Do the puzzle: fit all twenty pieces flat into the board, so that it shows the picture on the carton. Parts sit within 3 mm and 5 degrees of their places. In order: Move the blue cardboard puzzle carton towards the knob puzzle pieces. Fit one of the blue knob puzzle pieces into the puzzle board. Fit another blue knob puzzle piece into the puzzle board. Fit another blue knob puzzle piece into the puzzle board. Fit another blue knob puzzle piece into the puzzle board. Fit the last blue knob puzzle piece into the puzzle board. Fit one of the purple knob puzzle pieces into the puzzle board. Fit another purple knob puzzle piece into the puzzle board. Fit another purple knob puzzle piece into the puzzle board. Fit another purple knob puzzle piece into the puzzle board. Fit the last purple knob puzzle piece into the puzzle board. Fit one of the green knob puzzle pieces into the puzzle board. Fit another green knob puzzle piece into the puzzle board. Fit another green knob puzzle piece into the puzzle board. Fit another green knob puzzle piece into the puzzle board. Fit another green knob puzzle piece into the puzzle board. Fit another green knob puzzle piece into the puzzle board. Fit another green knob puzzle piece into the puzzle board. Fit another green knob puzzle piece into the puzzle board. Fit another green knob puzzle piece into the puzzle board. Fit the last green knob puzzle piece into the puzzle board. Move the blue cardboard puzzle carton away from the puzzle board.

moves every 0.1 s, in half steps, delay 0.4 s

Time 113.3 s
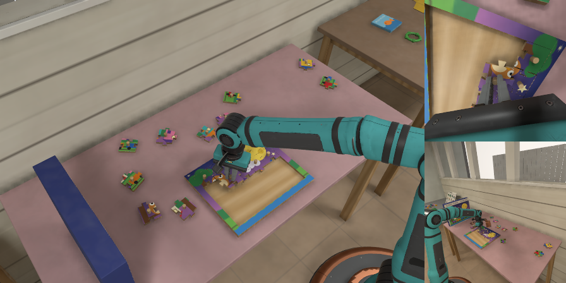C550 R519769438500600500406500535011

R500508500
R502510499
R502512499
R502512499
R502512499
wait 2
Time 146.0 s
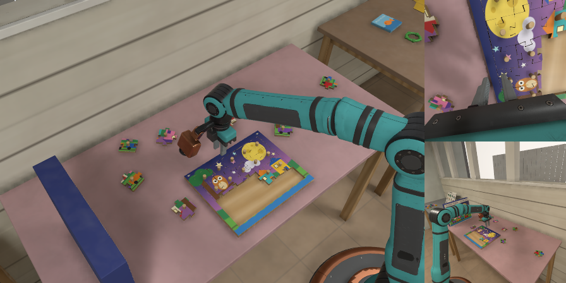C550 R506761463501600500563499422026

R354504557
R369514551
R388524543
R421528531
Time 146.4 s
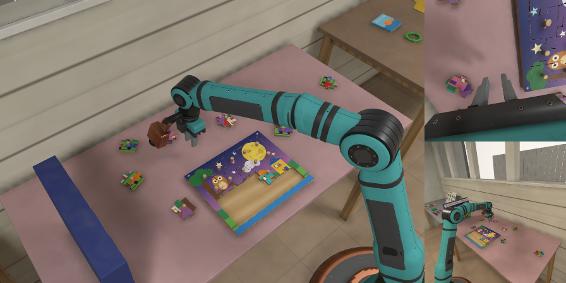C550 R482761473501600500563499422026

R451526519
R477516510
hold
hold
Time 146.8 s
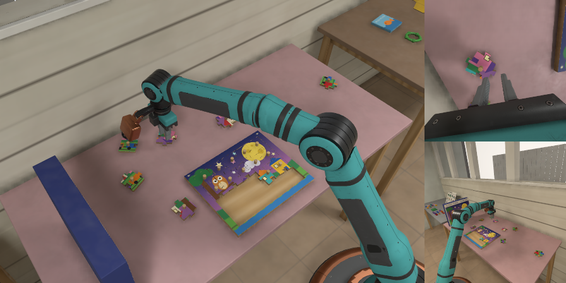C550 R459763481501600500563499422026

hold
hold
hold
hold
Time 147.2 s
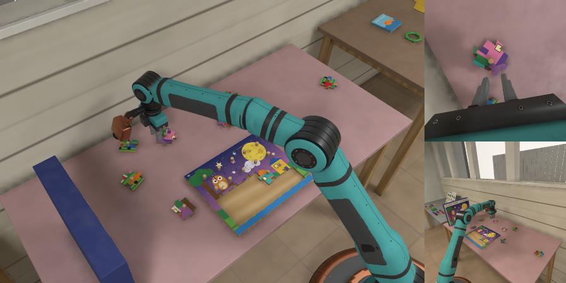C550 R452767484500600500563500422026

hold
R504496498
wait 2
R503496500
hold
R504496501
R511498506
R518502512
R532514524
R542526531
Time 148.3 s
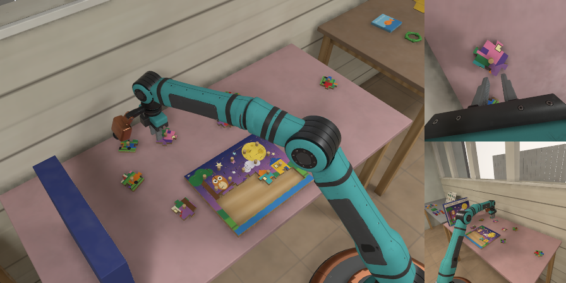C550 R452767484500600500563500422026

R537530530
R529526521
R515516510
R509506505
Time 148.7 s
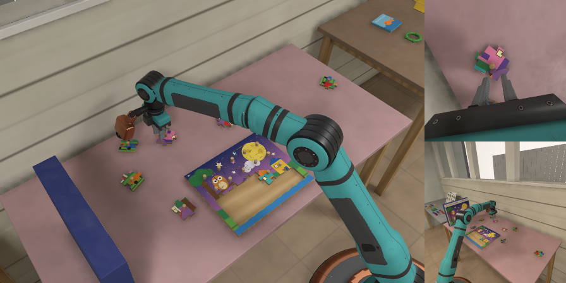C550 R455769486500600500563500422026

hold
R503498500500500500474
hold
hold
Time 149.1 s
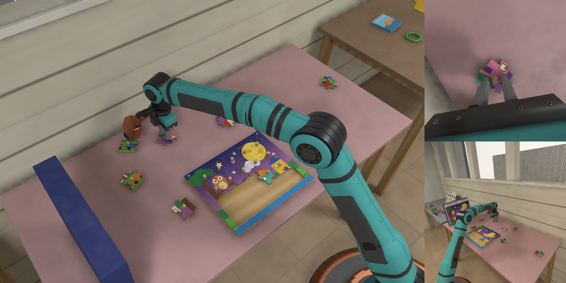C550 R460773490500600500563500422026

hold
hold
hold
R503482500
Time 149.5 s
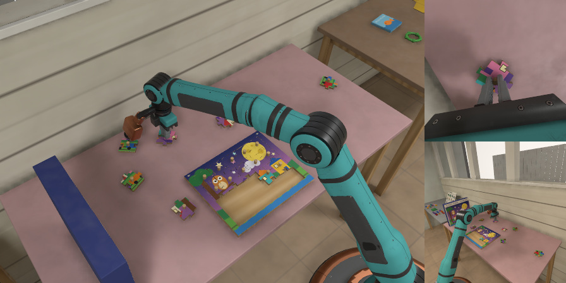C550 R460773490500600500563500422011

R504466498500502500500
R515442491500510500500
R527430483500522500500
R549434467500540500500
R570448455500556500500
R588470442500570500500
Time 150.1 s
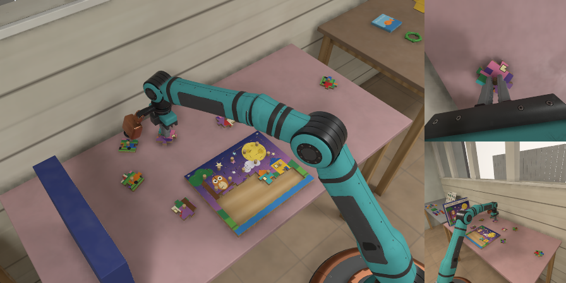C550 R460771490500600500563500422011

R597482436500578500500
R601490433500582500500
R602494433500584500500
R601494433500584500500
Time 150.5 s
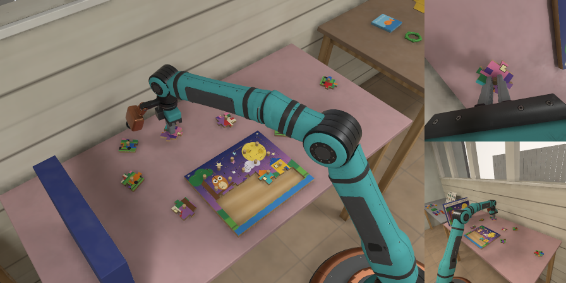C550 R468761485500600500543500410011

R602494431500584500500
R604494430500584500500
R604496431500584500500
R604496433500584500500
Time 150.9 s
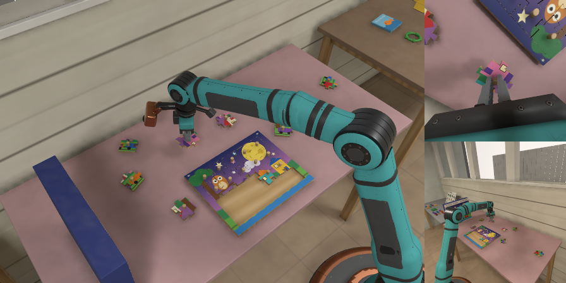C550 R484760474500600500497500400011

R603496432500584500500
R602496434499584498500
R603496432499584498500
R603496432499584499500
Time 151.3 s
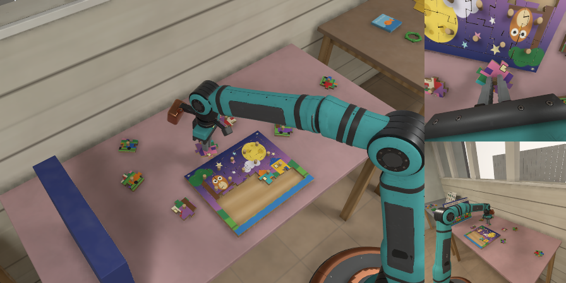C550 R500760463499600500451500413011

R602496431501584498500
R602498433501582498500
R598504436501580498500
R584520444500568500500
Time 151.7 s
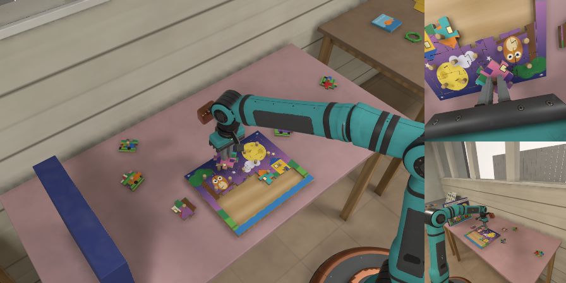C550 R517760452500600500416499446011

R566534456500554500500
R544544470500534500500
R524542485
R512528493
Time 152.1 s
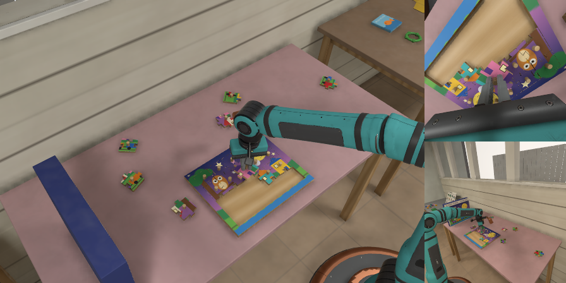C550 R533760441500600500401500490011

R504512498500502500500
hold
hold
R502498500
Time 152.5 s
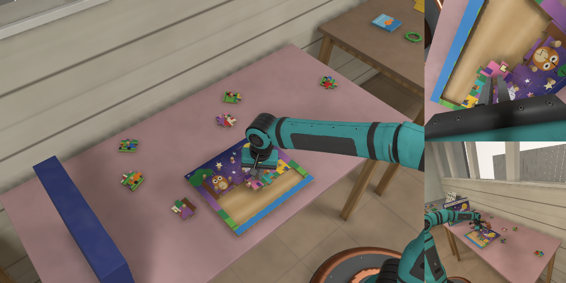C550 R540767436500600500400500510011

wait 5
R502500500
R500500500
R500502500
R500506498
R502508498
R502512498
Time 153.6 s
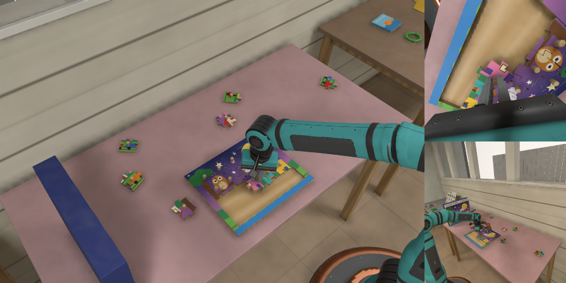C550 R540769436500600500401500510011

R502512500
R502512500
R502510500
hold
